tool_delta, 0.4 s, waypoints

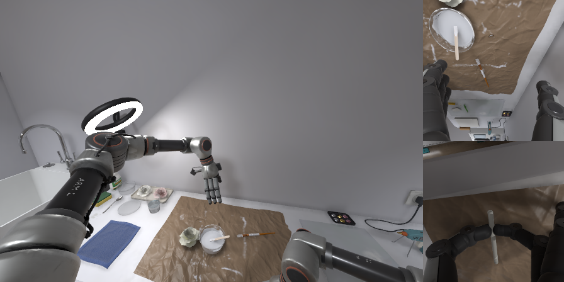R 204 641 251, -9 100 3, -95 -9 30, 1, tips 0 -12 129, 23 91 138, 0 7 131, -23 91 138. L 28 430 577, 31 95 -3, 20 -3 98, 126, tips 0 76 145, 23 -74 147, 0 -74 147, -23 -74 147. Base. Camera 642, 0 31 95, 100 0 0

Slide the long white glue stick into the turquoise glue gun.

R500500497500500500499t500503498i500497502m500494497r500496502 L500500500t500496500i500504500m500504500r500504500 B500500500
